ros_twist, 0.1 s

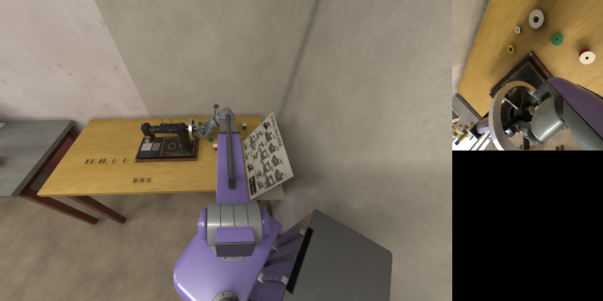R 557 -342 990, 73 69 1, 10 -10 -99, 10, tips 16 26 122, 15 70 123, 7 33 70, -8 29 64, -17 32 56. Base. Head -55 52. Camera -1 107 1670, 35 -50 -79, -82 -58 0

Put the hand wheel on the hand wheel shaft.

twist: {linear: {x: 0.014, y: 0.009, z: 0.004}, angular: {x: 0.00, y: 0.00, z: 0.00}}
gripper: {position: 0.000}
thumb: {thumb_x: 0.000, thumb_y: 0.000, thumb_z: 0.000}
index: {index_x: 0.000, index_y: 0.000, index_z: 0.000}
middle: {middle_x: 0.000, middle_y: 0.000, middle_z: 0.000}
ring: {ring_x: 0.000, ring_y: 0.000, ring_z: 0.000}
little: {little_x: 0.000, little_y: 0.000, little_z: 0.000}
cmd_vel: {linear: {x: 0.000, y: 0.000}, angular: {z: 0.00}}
head: {pan: 0.00, tilt: 0.00}
